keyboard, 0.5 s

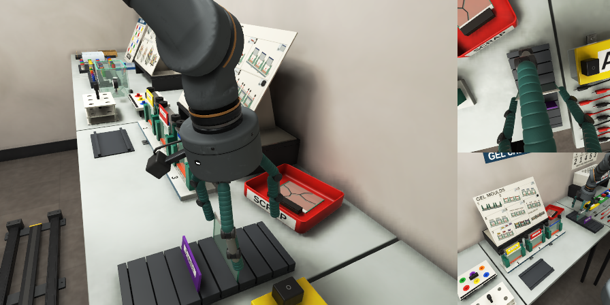R 27 328 352, 19 98 9, 80 -10 -59, 114. Base. Camera 399, 1 47 88, 100 -2 0

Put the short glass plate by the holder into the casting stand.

> r13 x4
